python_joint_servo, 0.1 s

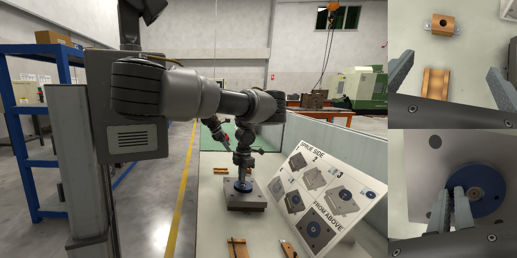R joints 82 -8 -107 70 -73 -2 -13, 504 35 96, 0 0 -100, 3 -100 0, 8. L joints 94 51 -121 118 -33 -30 -61, 550 264 172, 53 -24 -82, -41 -91 1, 98. Torso joints 874. Base. Camera 68 -622 515, 28 93 -23, 96 -29 0
right.servo_j([1.438, -0.142, -1.866, 1.221, -1.267, -0.029, -0.222])
right.gripper.move(0.008)
left.servo_j([1.648, 0.888, -2.114, 2.057, -0.571, -0.527, -1.068])
left.gripper.move(0.098)
torso.move(0.874)
base.move(0.000, 0.000, 0.000)

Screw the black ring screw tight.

right.servo_j([1.426, -0.139, -1.842, 1.215, -1.286, -0.047, 0.290])
right.gripper.move(0.000)
